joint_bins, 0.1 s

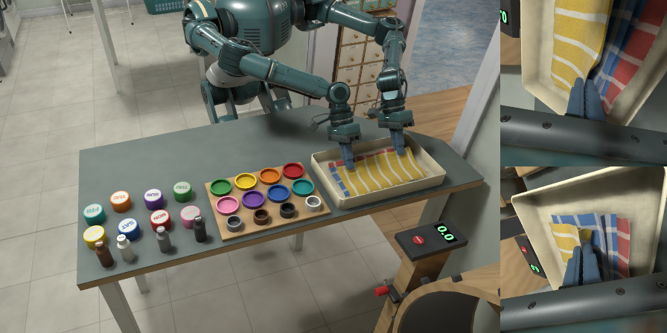R joints 98 4 -115 63 -105 61 -14, 651 -19 44, 54 -7 -84, -83 9 -54, 2. L joints 84 29 -89 73 64 -62 -47, 669 154 42, 53 -6 -85, -84 10 -53, 3. Torso joints 292. Base. Camera 1301 -645 822, -67 32 -67, 45 89 -2

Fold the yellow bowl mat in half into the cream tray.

128 129 128 129 128 127 126 1 128 129 128 132 126 126 134 2 128 128 128 128
